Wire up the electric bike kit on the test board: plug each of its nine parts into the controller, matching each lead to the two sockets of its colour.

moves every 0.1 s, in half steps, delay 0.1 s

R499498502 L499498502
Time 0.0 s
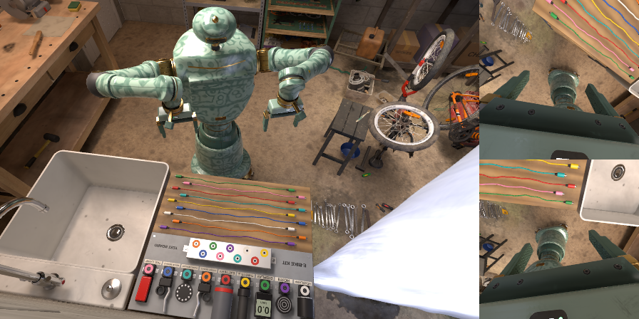C556 R450686406501600501402501479110e383648430 L543679409500600500402500479110e584642467

R499492502 L499492502
R499478504e499474510 L499478504e496482505
R499462504498500499500e501454517 L498460506498500499500e492458512
R500448506e503444518 L498448506e485440516
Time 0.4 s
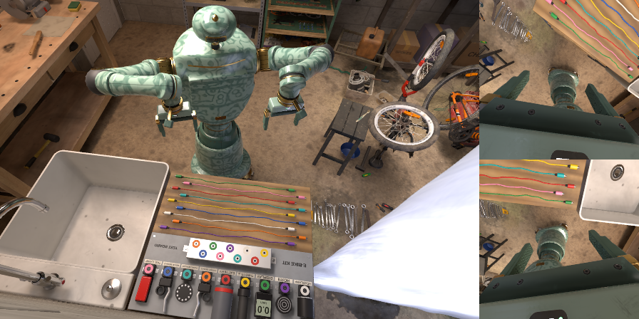C556 R450681406501600500402501479110e383643432 L543674410500600500402500479110e583637469

R499446504e506444516 L499446504e481440515
R501456498e504450514 L501454498e484448510
R501464498e505454512 L501464498e488456507
R501470498e503458509 L502470499e492464506
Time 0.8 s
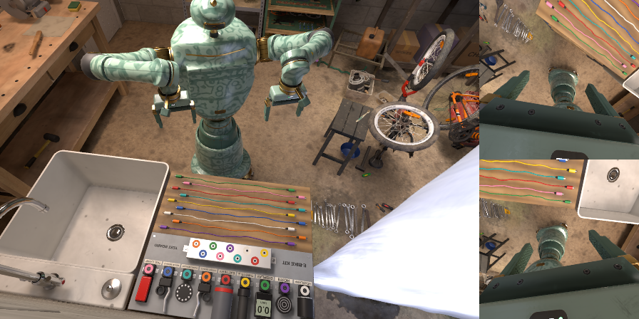C556 R450671406501600500402501479110e384631435 L543663410500600500402500479110e579625471

R500482500500500500500e503470505 L502482499500500500500e496476501
R500496500
hold
hold
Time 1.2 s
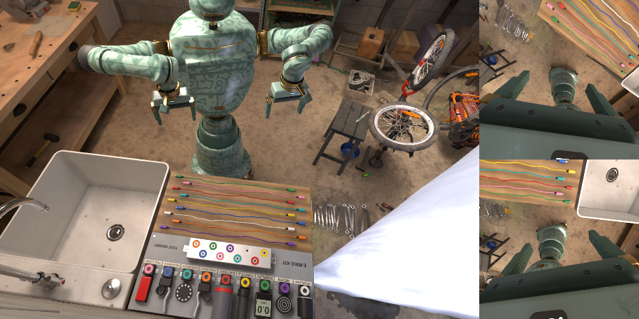C556 R450669406501600500402501479110e384627436 L543661410500600500402500479110e578622471

R499496502500500500500 L499496502500500500500
hold
L500508508502504501460
R500498500 L503528518505510497460
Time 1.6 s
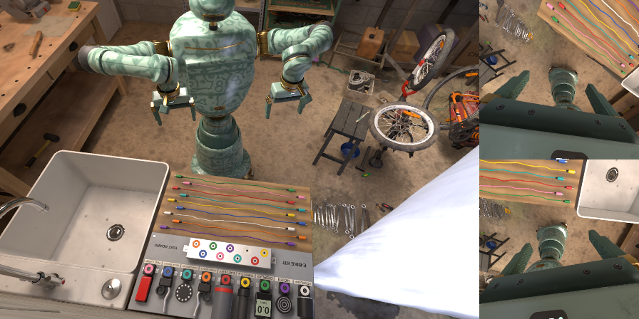C556 R450669406501600500402501479110e384628436 L543662410500600501402500481106e579622471

L505538525506516495460
L505536525508526494460
L503534524512532493460
L503536524515532492487
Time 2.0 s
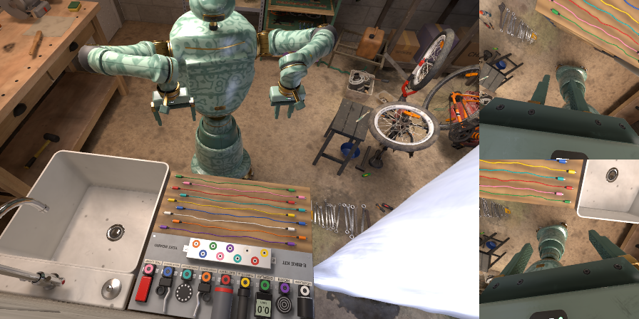C556 R450669406501600500402501479110e384628436 L545669415504600506400504496025e582625472

L504534522513532491500
L505534525513534491500
L505534525513534491500
L504534522513534491500
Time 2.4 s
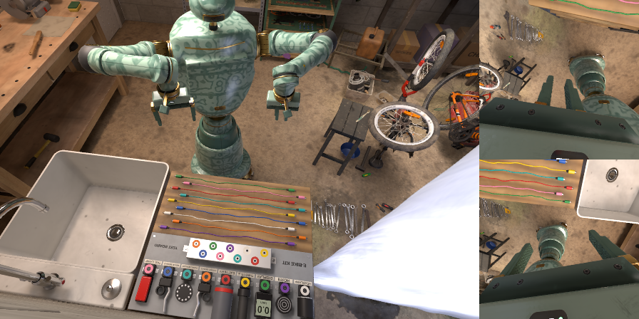C556 R450669406501600500402501479110e384628436 L546679420514598514404511525023e583629469

L504536522513534491500
L504534522513534491500
L503534524513532491500
L503534524513532491500
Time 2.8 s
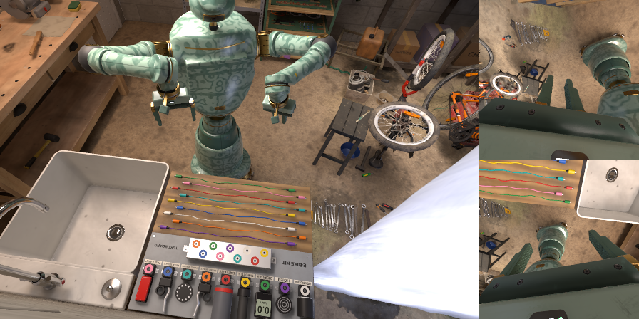C556 R450669406501600500402501479110e384628436 L547686424524595518413513548023e583632468

L504534522513534491500
L504534522513534491500e498510493
L504536522513534491500e496508493
L504534522513534491500e494506492
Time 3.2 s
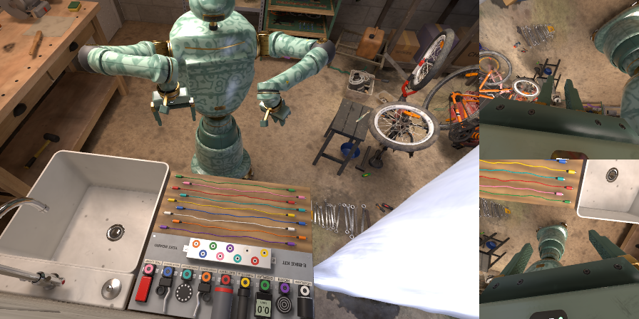C556 R450669406501600500402501479110e384628436 L548694429535591520429512570023e583636466

L503534524513534491500e492506491
L503534524513532491500
L504536522513532491500
L504534522513532491500
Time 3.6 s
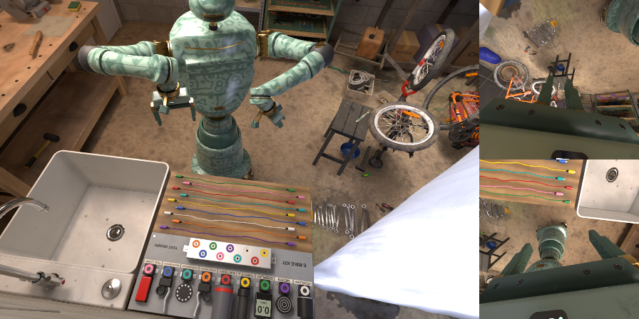C556 R450669406501600500402501479110e384628436 L548702434546587518450508586023e582638464

L504534522513532491500e497516491
L504534522512530493500e494510492
L502534521510524495500
L502534521506516495500
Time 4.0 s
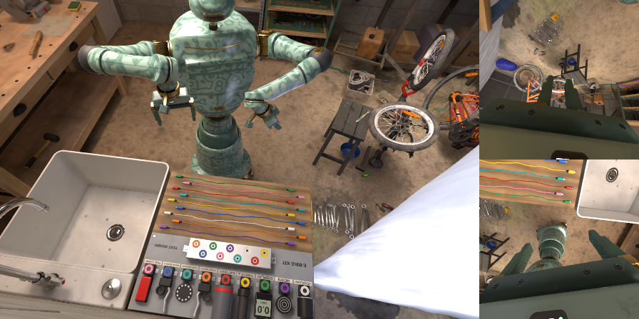C556 R450669406501600500402501479110e384627436 L549710439556582514473502596023e581641462

L503524518502508499500
L502510509
hold
L500498500500500500500
